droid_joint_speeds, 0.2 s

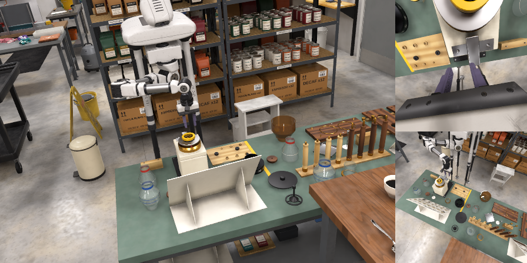R joints 60 98 -83 130 -79 91 -112, 599 36 241, -1 0 -100, 4 -100 0, 40. Torso joints 681. Base. Camera 2274 -205 1117, -87 14 -48, 23 97 -12

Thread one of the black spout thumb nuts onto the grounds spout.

[-0.60, -0.02, -0.21, -0.08, -0.16, -0.13, 0.28, 0.67, 0.000, 0.000, 0.000, 0.00]
